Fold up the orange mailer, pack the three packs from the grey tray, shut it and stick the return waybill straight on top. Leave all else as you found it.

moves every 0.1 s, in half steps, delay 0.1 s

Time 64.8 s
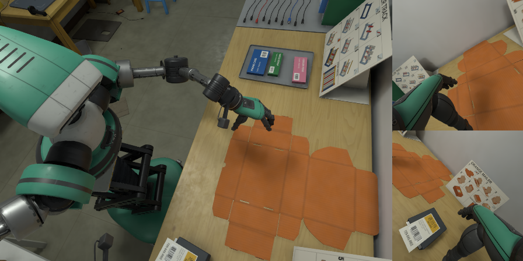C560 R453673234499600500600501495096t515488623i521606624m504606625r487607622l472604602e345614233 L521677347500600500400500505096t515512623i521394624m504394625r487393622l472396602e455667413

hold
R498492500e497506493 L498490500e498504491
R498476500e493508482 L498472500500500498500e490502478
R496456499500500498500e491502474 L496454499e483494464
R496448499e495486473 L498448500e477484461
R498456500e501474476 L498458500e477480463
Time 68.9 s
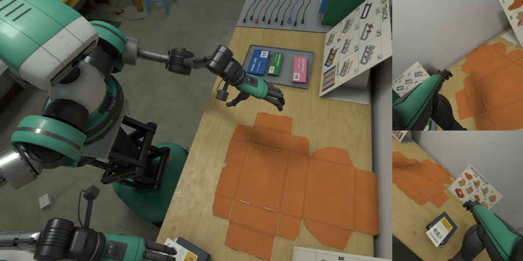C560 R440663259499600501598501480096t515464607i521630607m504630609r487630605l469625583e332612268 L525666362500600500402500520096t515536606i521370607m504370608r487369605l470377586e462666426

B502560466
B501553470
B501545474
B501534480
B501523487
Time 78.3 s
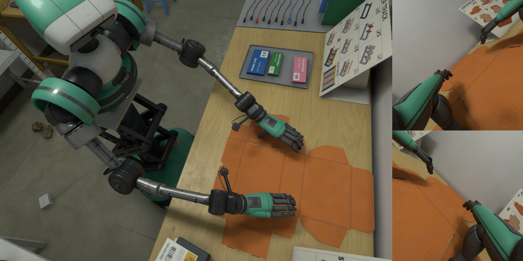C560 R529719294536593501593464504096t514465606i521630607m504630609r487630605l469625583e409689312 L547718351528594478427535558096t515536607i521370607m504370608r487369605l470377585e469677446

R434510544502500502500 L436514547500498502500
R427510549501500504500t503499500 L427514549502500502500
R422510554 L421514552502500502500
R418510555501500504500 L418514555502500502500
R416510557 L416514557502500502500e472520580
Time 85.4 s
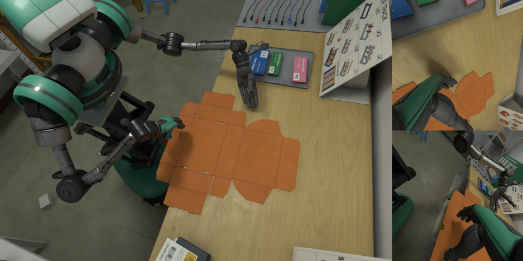C560 R440711366507600496546500589084t515497625i521597626m504596626r488597621l472598606e360693308 L531700397505508400479403491096t515512623i521395624m504394625r488393621l472395602e444686474

R500532500 L524512503484476528500
hold
hold
hold
hold
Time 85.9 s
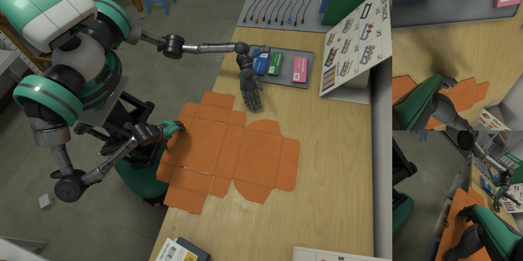C560 R440717366508600496547500588084t515497625i521597626m504596626r488597621l472598606e357693308 L536702398521500402500400500096t515512623i521395624m504394625r488393621l472395602e445686470

R498520500500498498500
R496538497499498496500
R494546499494498489500 L498498502
R496536501488500479500
R493528503481500470500 L498498502500498500500
R493520503480500466500e446498506 L502500492
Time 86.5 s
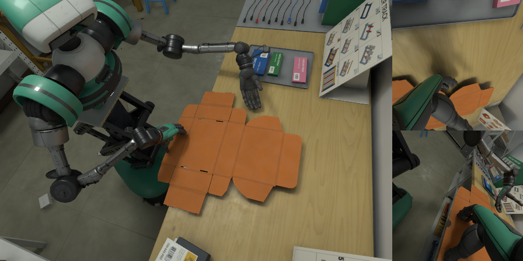C560 R440725365515599492546500589084t515497625i521597626m504597625r488597621l472598606e352694309 L536702398521500402500400500096t515512623i521395624m504394625r488393621l472395602e444686471

R496510501487500475500 L508500449
R498504500494500489500 L515500403
L516498387
L515500403
Rm500499500 L508498438
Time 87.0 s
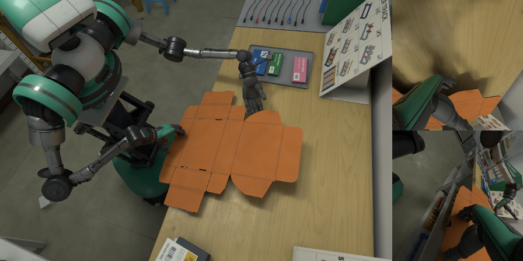C560 R440727365532593484546500589085t515497625i521597626m504597625r488597621l472598606e344693309 L538702383522499402500400501096t515512623i521395624m504394625r487393621l472395602e448683461

L502498468499500496500
L498496491494504489500
L494492501488506479500
L488488508480510468500
L484486511475512459500
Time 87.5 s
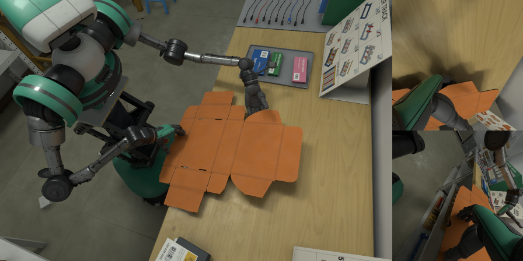C560 R440727365532593484546500589084t515497625i521597626m504597625r488597621l472598606e344693309 L539701375519492402490401506096t515512623i521395624m504394625r487393621l472395602e447684456

L479482516471514452500
R502494500500500502500 L476480520471516452500
R506458499506502513500m499499500 L483486515480510466500
R518418493512502523500 L493492507491504484500
R558408477514500523500
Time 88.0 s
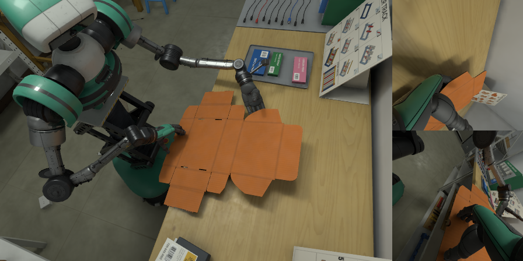C560 R440722365527595486547500589084t515497625i521597626m504596625r488597621l472598606e350693308 L533696378501469405458413527096t515512623i521395624m504394625r487393621l472395602e440691458

R601428461511500516500 L500502500
R632456450506500511500m501501500
R634482449504500509500
R617510454504500509500
R591534461505500507500
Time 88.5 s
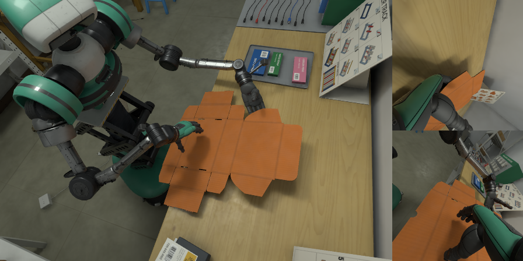C560 R466710355514599492546500589084t515497625i521597626m504597625r488597621l472598606e380690311 L534696379501469405458413528096t515512623i521394624m504394625r487393621l472395602e440691458

R558552475505500507500
R533558486505500507500
R513552496 Li500500499
R503540496 Li500501500
R498528498m499501501 Li500502501
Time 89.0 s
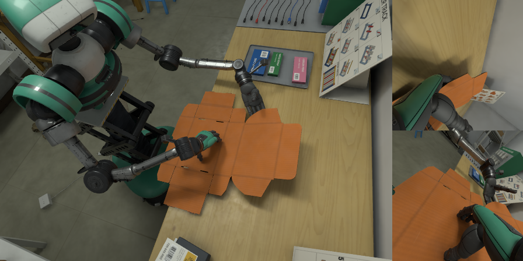C560 R478720351508600497546499589084t515497625i521597626m505596625r488597621l472598606e386690315 L533696379501469405458413528096t515512623i521394624m504393625r487393621l472395602e440691458

Li500500501
Rt500503500i500499500m500498500 Lm500501500l501502501
Rt500508501i500496501m500497500 Ll501503502
Rt500514501i500493501m500495500
R498520500t500513501i500494501m500497500 L493488503496506489500l501503502
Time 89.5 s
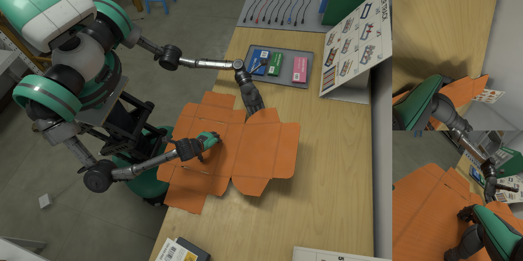C560 R478721351509600496546499589084t515497624i521597626m504596625r488597621l472598606e386690315 L533696379501469405458414528096t515512623i521394624m504393625r487393621l471395602e440691458

Rt500510501m500499500 L479468512490516467500
R500520500t500507501i500495500m500501500 L466452518487524451500l502503501e495506515
R500520500t501505500i500497500 L459448521488528447500
R500520500t500503500m500502500 L453450519494528446500
Rt500502500i500499500 L449452519500528447500
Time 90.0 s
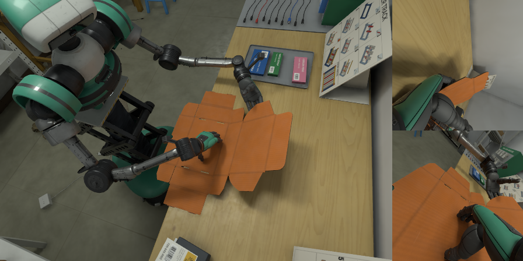C560 R478721351508600496546500589081t515499625i521596625m504594625r488597621l472598606e386690315 L526688382478465409441430540096t515512623i521395624m504393625r487393621l473398603e440692460

L446452518507526444500
Rt500501500 L442454517511526443500
L438460516513524441500
L436466516513524441500
Rm500501500 L433476518511526443500l499497498
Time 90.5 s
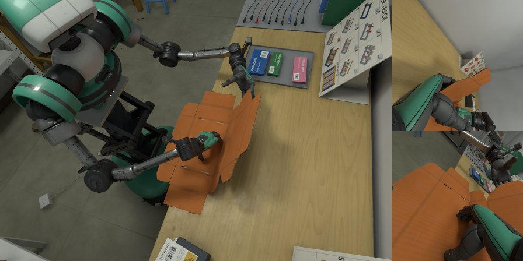C560 R478721351509600497546499589082t515498624i521595625m504595625r488597621l472598606e386690315 L509677387445494417423464553096t515512623i521394624m504393625r487393621l473400604e438693468

L431486521508528447500m501501501
L428500527506534450500m501502501l499496498
L426510533505540452500l499495497
L442512527503536464500m500502500l499494497
Ri500501500l499500500 L471508513501522482500l499497499
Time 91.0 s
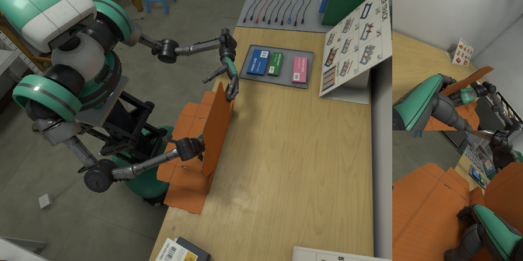C560 R478721352509600497546499589083t514498624i521595625m504596625r488597621l473597606e386690315 L490677394430528435431494572096t515512623i521394624m505392625r487392621l473398603e435694475

L491504502m500505501r500502501
Rt502501501
Li501502501m500507501r501504502
R501518496499500504500
Lm500508502r501505502
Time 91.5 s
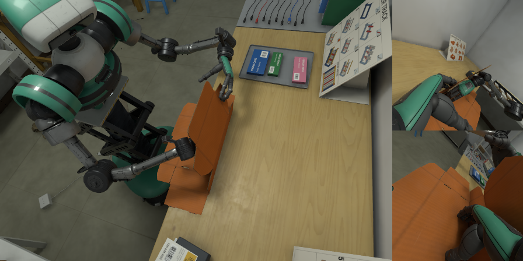C560 R478721352509599496546499589082t513498624i520595625m504596625r488597621l473597606e386690315 L488678396428532439435497576096t515512623i521393624m504390625r487391621l472395602e436693475

L507504493499498504500i501502501
L543516478499486518500m500508502
L583530463497474534500
Rt502500500 L595540461497468544500i499500500r500501500
L586540468497468546500i499499500m500502500r500498499
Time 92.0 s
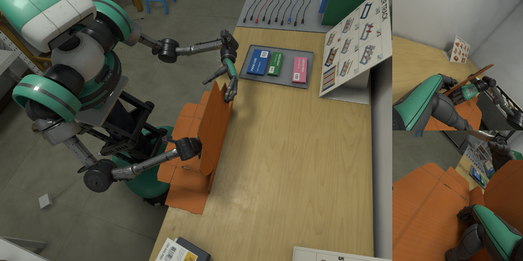C560 R478721352509600496545499589082t513498625i521596625m504596625r488597621l472597606e386690315 L498681391431522431428489569096t515512623i522395625m504397626r488395623l472395602e439692469

L570540475497470548500
L559538479496472552500m500500499
L552538484494472552500m500499500
L543538486492472553500m500498500
L531540490490474553500m500497500
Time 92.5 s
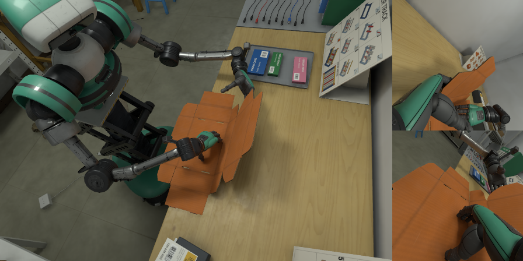C560 R478721352508600497545499589082t514498624i521596625m504596625r488597621l472597606e387690315 L514689386446492416424461552096t515512623i521396625m504397626r488393622l472395602e439692463

R495512495 L520536494488478551500i500498499m500497499
R485480485 L511524498492486533500
R473446472 L504510499497494516500i500497499
R466442457502508500500t501498500 L500500498
R462470444504514501500e460498476
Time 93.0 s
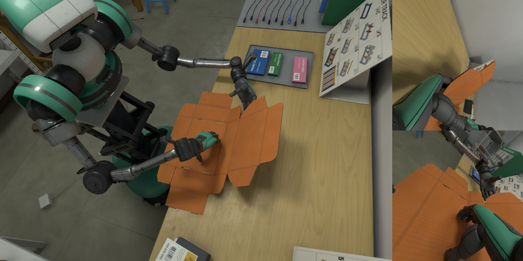C560 R476717349508600496545500589082t515499624i521596625m504596625r488597621l472597606e385689313 L518694385462473412432443547096t515512623i521396625m504394625r488393622l472395602e436695462

R468496443506520503500t500499500 Li500499500
R485502464504514503500 Li500501500
hold
hold
hold
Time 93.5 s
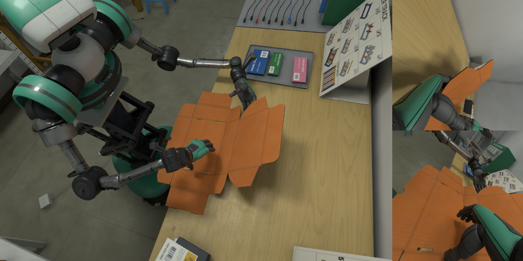C560 R470713339506600498555498584084t515497624i521596625m504596625r488597621l472597606e378689309 L518694385462473411432443546096t515512623i521394624m504394625r488393622l472395602e436694462

hold
R489500473504514503500
R480500445509530506500 L500500500
R471500417515548509500
R468500402517560509500
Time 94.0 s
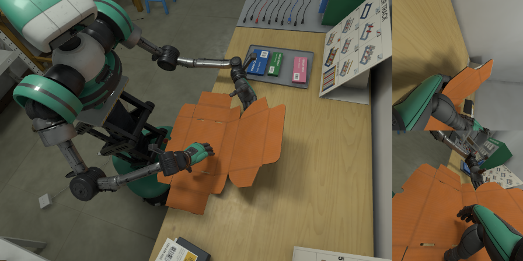C560 R468713332503600501565497576084t515497624i521596625m504596625r488597621l472597606e372689306 L518694385462473411432443546096t515512623i521394624m504394625r488393622l472395602e436694462

R466500393518568512500
R467500398518568512500 L500500500
R473500409516562511500
R476502422515554509500
R482502444511540506500
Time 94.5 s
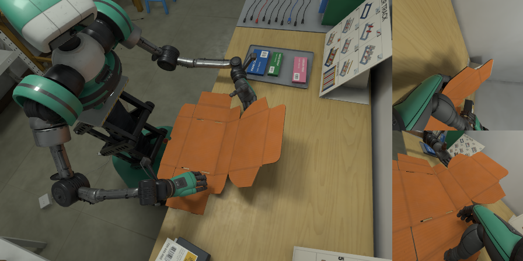C560 R461713310499599515594496534084t515497624i521596625m504596625r488597621l472597606e360688303 L518694385462473411432443546096t515512623i521394624m504394625r488393622l472395602e437694462

R488504465507524505500
R495514483502512502500
R499530494
R500548500
R500554502
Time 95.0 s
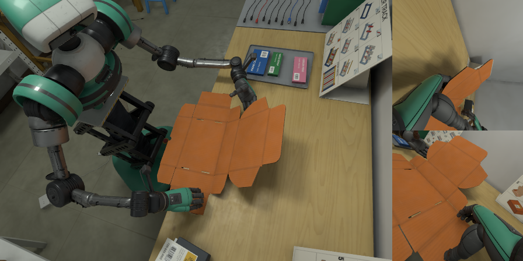C560 R459717302499598521599498513084t515497624i521596625m504596625r488597621l472597606e355689304 L518694385462473411432443546096t515512623i521394624m504394625r488393622l472395602e437694462

R498540502
Rm499501501
Rm499502501
R498522502
Rm499502501
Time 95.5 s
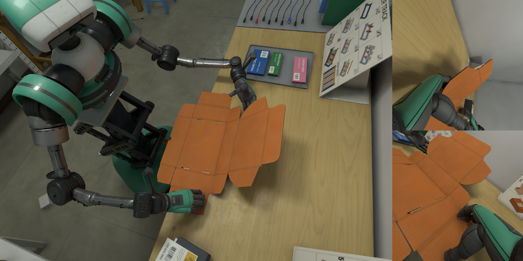C560 R459721302500598520599497513084t515497624i521596625m505595625r488597621l472597606e355689304 L517694385462473412432443546096t515512623i521394624m504394625r488393622l472395602e437694462

Rt500501500
hold
Rm498503501 L503500494
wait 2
Rm498503502
hold
Rm498504502
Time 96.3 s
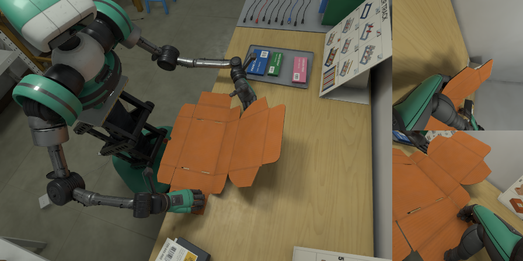C560 R459721302501598520599497513084t515497624i521596625m504595625r488597621l472597606e355690304 L518694385462473412432443546096t515512623i521394624m504394625r488393622l472395602e437694461

Rt500502500 L490488500505504487500t500507496i500493496m500493496r500493496l500494496
L469462504511512465500t500510495i500490495m500492496r500492495l500493495
L449444508514518448500t500508496i500490495
Rt500502501m498505501 L440446513513522441500t500503498i500494496
L435458518509524443500
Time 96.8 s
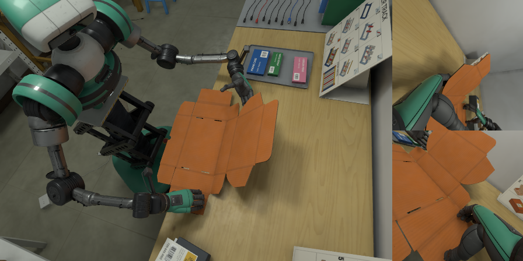C560 R459721302501598520599496513084t515497624i521596625m504596626r488597621l472597606e355690304 L508686386448494415422461550096t515520619i521383618m504386621r488386617l472388597e435695467

L433472520509526445500i500500499
L428482523506530448500i500502501
L421494527504536450500i500503502
Rm498506500 L419506531505540452500i500503502
L423512530509540453500m500503501
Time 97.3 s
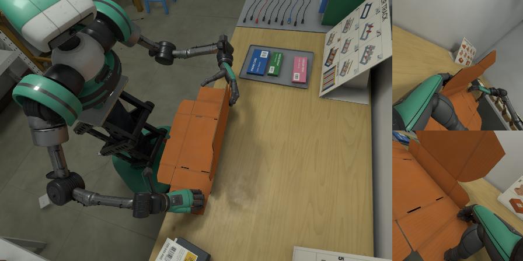C560 R459721302501598520599496514083t515497625i521596625m504595626r488597621l472597606e355690304 L488683394432527432428493569096t515520618i521385618m504384620r488385617l472388597e431697475

Rm497506500 L434526524517540456500i500502501
L446542514525538456500m500504501
L464556505528532459500
L486564497523524464500
Rm498506501 L504566491518520471500
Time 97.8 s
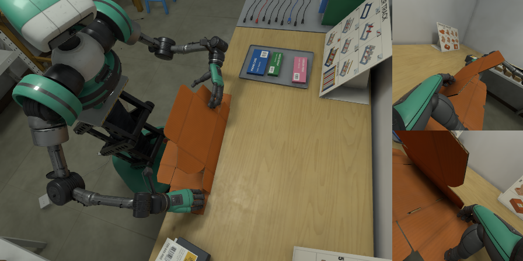C560 R459721302500598520599497514084t514498625i521596625m504597625r488597621l472597606e355689304 L476695399433562460450501586096t515520618i521386619m505386621r488385617l472388597e431695481

L511564488515518474500
Rt501501500 L515558487515516474500
L516552489514516472500
L514546491514514472500
Rt501501500 L510542492511512476500
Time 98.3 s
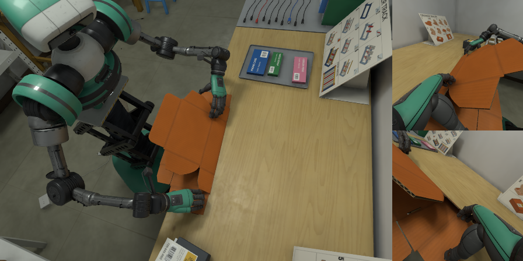C560 R459721302501598520599497514084t514498624i521596625m504597625r488597621l472597606e355689304 L480708397445581477463502593096t515520618i521386619m508389621r488385617l472388597e434693479

L505546493512510480500m496499500
Rt502500500 L503550494512508482500m494496501
Rm499504500 L501550496514504489500m492495502
Rt503499500m500503500 L497538495m492500503
L494526497511502504500m493505503
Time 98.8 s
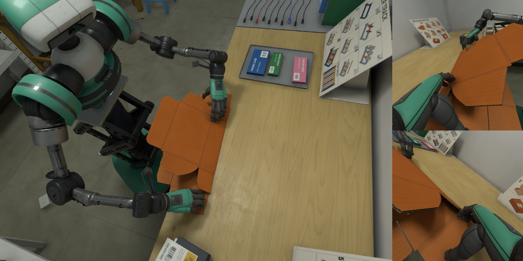C560 R459721302501598520599497514084t515497624i521596625m504597625r488597621l472597606e355689304 L482714397458589481468505595096t515520618i523381617m505379619r488385617l472388597e434694480

Rt502500500 Li497506503m494508503
Li497508504m496510503
Li497509505m497511504
Li497510505m498512504
Li497510505m499512504
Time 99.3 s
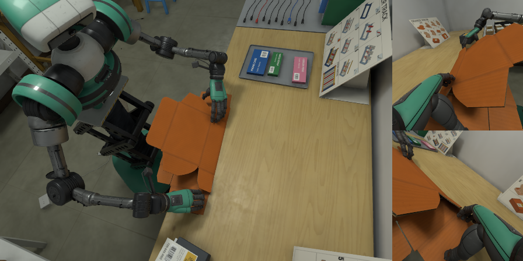C560 R459721302501598520599497514084t515498624i521596625m504597625r488597621l472597606e355689304 L481714397458589481469505595096t515520618i522382618m501381620r488385617l472388597e434694479

Li497511505m500513504
Rm498503501 Li497511504m501513503
Rt502499501 Li497511504m501514503
L494522501511502504500i497511504m502514503
L493524503512504502500i497511504m502514503
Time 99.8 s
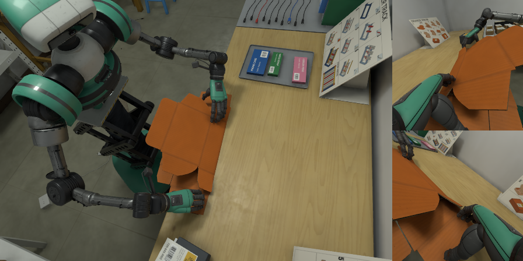C560 R459721302500598520599497514084t515497625i521596625m504596625r488597621l472597606e355689304 L481714396459589481469505595096t515520618i522385619m501383620r488385617l472388597e434694479

L493526503512504500500i497511504m502515503
L493528503513504498500i497512504m503515503
Rt502499499 L491530502515504499500m503515504
L491532502514504501500m503515504
L491534502514504501500i496512504m503516504
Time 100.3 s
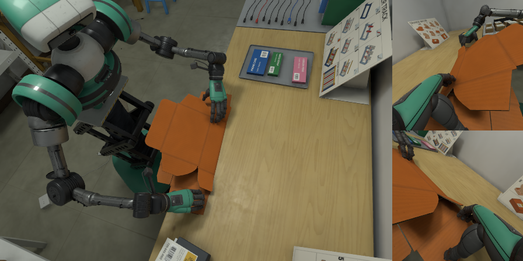C560 R459721302501598520599497514084t515497624i521596625m504597625r488597621l472597606e355689304 L482715396463591483470506595096t515520618i523385619m503384620r488385617l472388597e433694480

L489536502514506501500i495512504
L489538502516506501500
L489540502518506501500m503516504
Rt502499500 L489542502518506501500i494512504m503517504
L487544502518506501500
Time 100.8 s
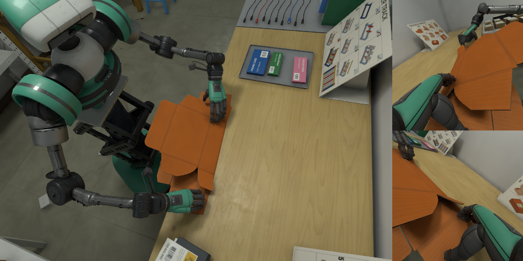C560 R459721302501598520599496514084t515498624i521596625m504597625r488597621l472597606e355689304 L482715396468593483472508596096t515520618i523386619m504384620r488385617l472388597e433694481

L487546502520506502500
L487548502522506502500i494512504
L487548502522508504500
Li495513504
Lm501517505
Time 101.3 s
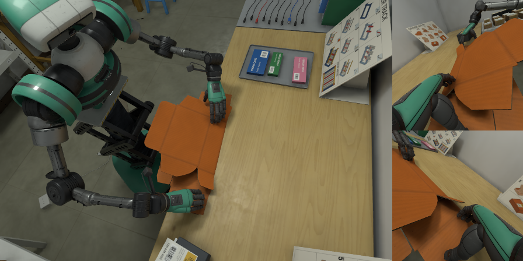C560 R459721302501598520599496514084t515498624i521596625m504597625r488597621l472597606e355689304 L482716396473595483474509596096t515520618i520386619m504385620r488385617l472388597e432694481

Rm498502500
hold
Rt502498501 Li496512505
Lm501516506
Rt503498500m499502501 Li497512504
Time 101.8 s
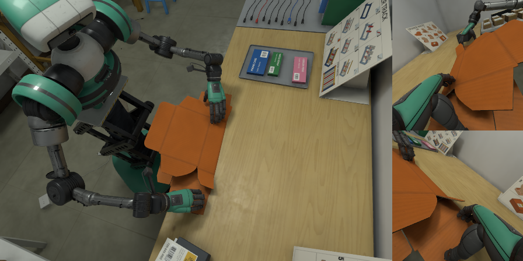C560 R459721302500598520599497514083t514498625i521596625m503597625r488597621l472597606e355689304 L482716396473595483474509596096t515520618i520386620m504385620r488385617l472388597e432694481

Lm501517506
hold
hold
hold
Li498511503
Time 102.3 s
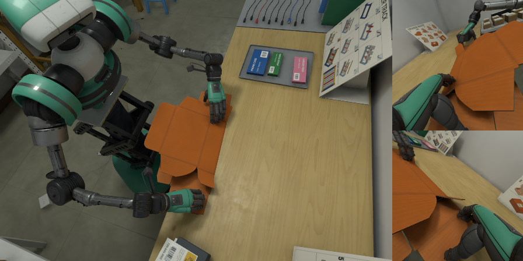C560 R459721302500598520599497514084t515498625i521596625m504597625r488597621l472597606e355689304 L482716396473595483474509596096t515520618i520387620m505386620r488385617l472388597e432694481

hold
Rt503497499m499501501
Li498510503
Li499509503
Lm499516505
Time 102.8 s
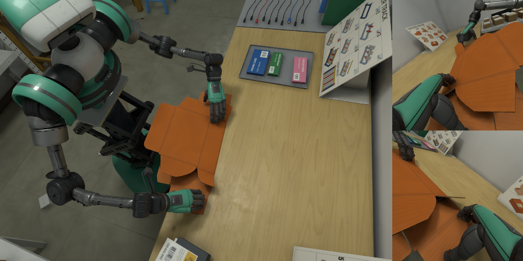C560 R459721302501598520599496514085t516496624i521596625m504597625r488597621l472597606e355690304 L482717396473595484474509596096t515520618i520388620m505386620r488385617l472388597e432694481

Rt502499500 Li499508503m499516506
hold
hold
Li499507503
Rt502499501 Lm498515505
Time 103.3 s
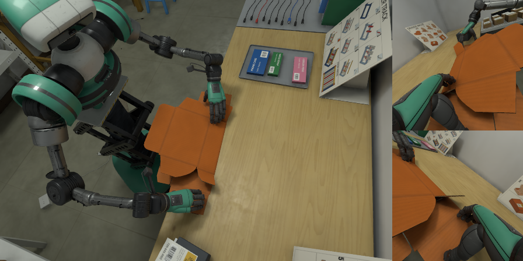C560 R459721302501598520599496514085t516496624i521596625m504597625r488597621l472597606e355690304 L482717396473595484474509596096t515520618i520388620m505386621r488385617l472388597e432694481

hold
Rt501500500 Li500506502
Rt501500500
Li500505502
Lm497515505
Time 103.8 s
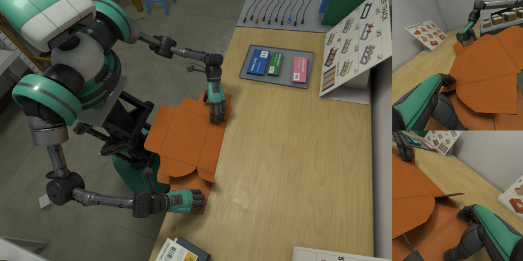C560 R459721302501598520599496514085t515497625i521596625m504597625r488597621l472597606e355690304 L482717396472595485474508596096t515520618i520388621m505386621r488385617l472388597e432694481

Li500504501
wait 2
Li501503501m497514505
Ll501501501
hold
Rm500500501 Li501503501
Rt500501500 L487542502518502510500i501502501m496514505
Ll500499500
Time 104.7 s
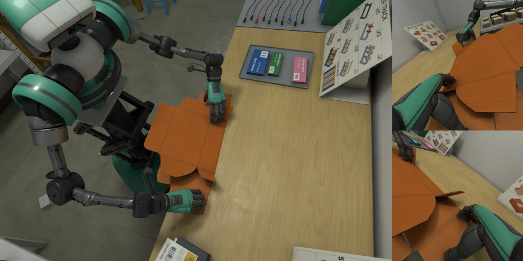C560 R459721302501598520599497513085t516497625i521596625m504597625r488597621l472597606e355690304 L482717396472595485475508596096t515520618i521388620m505386621r488385617l472388597e432694481

hold
Li500502501
Rt500501500m499500501 Li500502501
Lm500516504l499499499
Lm501517504
L487530504515502515500
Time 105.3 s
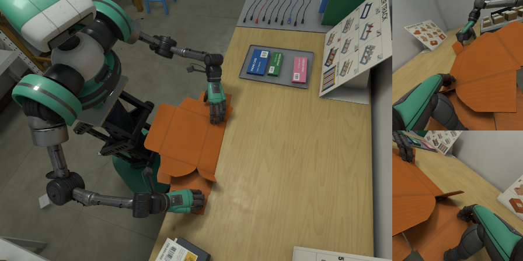C560 R459721302501598520599496513085t516497624i521596625m504597625r488597621l472597606e355690304 L482717396473595485474508596096t515520618i521387620m501384621r488385617l472388597e432694481

L489504504511496527500m502517504l500499499
Rt500502500 L495480503506492540500m502518504
L508470500498488551500i500502501m503518503
Rm497500501 L521468496492488553500i500499500m502511501
Rt500504501 L531472490488486553500i500498499m501503500
